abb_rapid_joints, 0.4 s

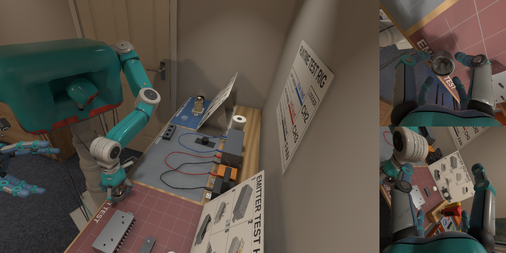R joints 26 76 -21 127 86 -30 80, 465 -223 311, 60 72 -34, 79 -60 12, 126, tips 0 -73 123, 72 0 123, 0 72 123, -72 0 123. L joints 68 0 -66 60 -118 88 108, 439 -63 42, -1 0 -100, 78 62 0, 63, tips 0 38 123, 39 0 123, 0 -38 123, -39 0 123. Torso joints 530. Base. Camera 911 -223 664, -52 63 -58, 74 67 5
T_ROB_R: MoveAbsJ [25.5,75.9,-20.9,126.8,85.6,-29.7,80.1], vmax, fine, tool0;
T_ROB_R: g_MoveTo 126.1;
T_ROB_R: Set_thumb [0.0,-72.6,123.2];
T_ROB_R: Set_index [72.4,0.0,123.3];
T_ROB_R: Set_middle [0.0,72.4,123.3];
T_ROB_R: Set_ring [-72.4,0.0,123.3];
T_ROB_L: MoveAbsJ [68.3,0.2,-66.1,60.3,-117.8,87.8,107.8], vmax, fine, tool0;
T_ROB_L: g_MoveTo 63.3;
T_ROB_L: Set_thumb [0.0,38.4,123.4];
T_ROB_L: Set_index [38.5,0.0,123.2];
T_ROB_L: Set_middle [0.0,-38.3,123.4];
T_ROB_L: Set_ring [-38.7,0.0,123.2];
Set_torso [530.5];
Set_base [0.0,0.0,0.0];

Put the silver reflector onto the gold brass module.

T_ROB_L: MoveAbsJ [67.0,-0.3,-67.1,58.7,-118.7,85.6,107.0], vmax, fine, tool0;
T_ROB_L: g_MoveTo 49.3;
T_ROB_L: Set_thumb [0.0,30.4,123.5];
T_ROB_L: Set_index [32.1,0.0,123.2];
T_ROB_L: Set_middle [0.0,-31.0,123.4];
T_ROB_L: Set_ring [-31.1,0.0,123.3];
Set_base [-0.3,0.0,0.0];
